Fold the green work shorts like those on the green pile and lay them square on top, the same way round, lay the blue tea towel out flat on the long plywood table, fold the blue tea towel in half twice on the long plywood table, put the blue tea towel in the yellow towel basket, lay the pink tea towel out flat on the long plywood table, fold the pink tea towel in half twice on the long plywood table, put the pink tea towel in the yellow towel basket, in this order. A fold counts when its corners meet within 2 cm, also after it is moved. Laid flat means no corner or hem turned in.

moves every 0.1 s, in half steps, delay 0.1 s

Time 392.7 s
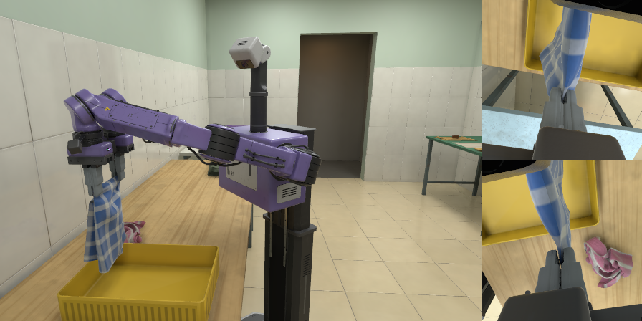C513 R406564473500600500400500508006e411537552 L404564440500600501600500492003e485532444

hold
hold
hold
hold
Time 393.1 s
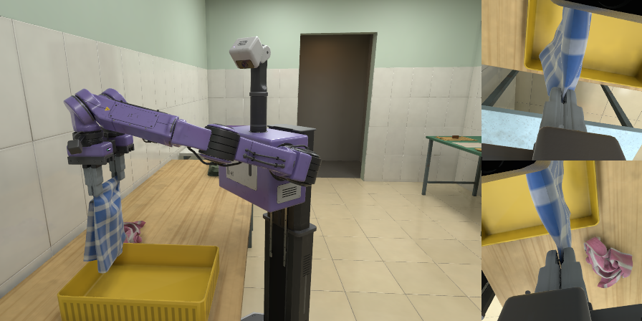C513 R406564473500600500400500508006e411537552 L404564440500600501600500492003e485532444

hold
hold
hold
hold
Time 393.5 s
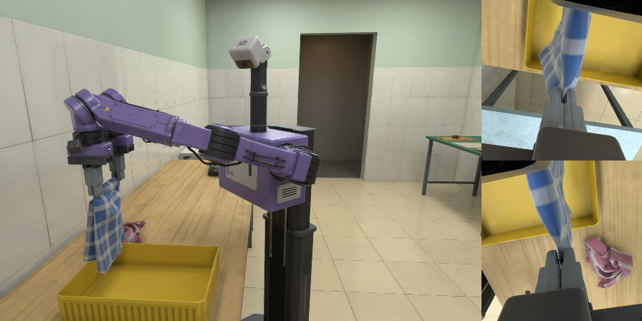C513 R406564473500600500400500508006e411537552 L404564440500600501600500492003e485532444

hold
hold
hold
hold
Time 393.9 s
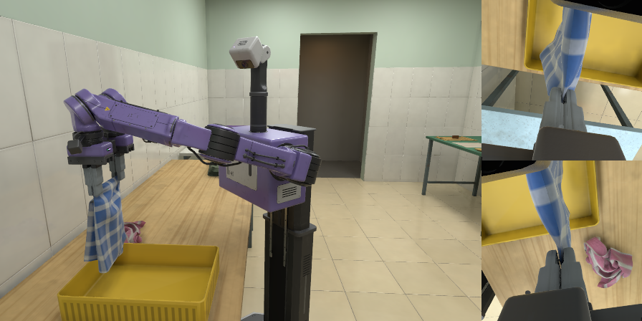C513 R406564473500600500400500508006e411537552 L404564440500600501600500492003e485532444

hold
hold
hold
hold
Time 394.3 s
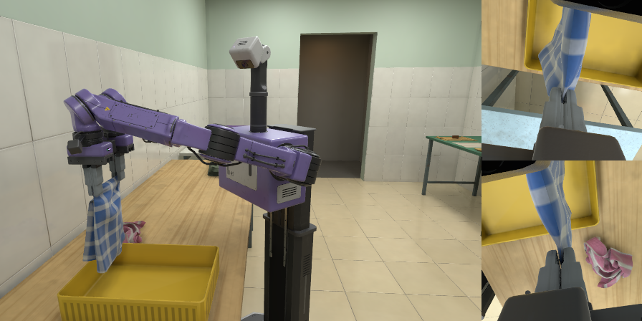C513 R406564473500600500400500508006e411537552 L404564440500600501600500492003e485532444

hold
hold
hold
hold
R500506502 L499506504
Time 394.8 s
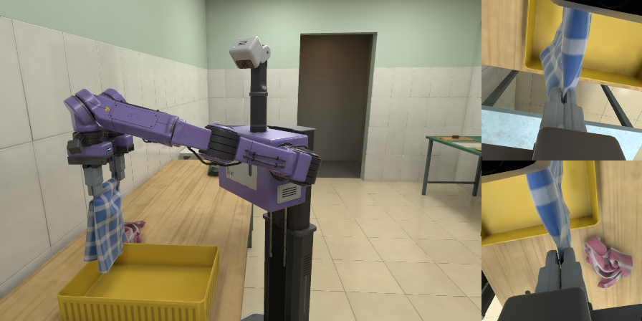C513 R406564473500600500400500508006e411537552 L404564440500600501600500492003e485532444

R501514506500502500500 L497514508500502500500
R500530512500506500500 L492532513500506500500
R501546516500508500500 L487548518500508500500
R501566518500510500500e480544525 L484566522500510500500
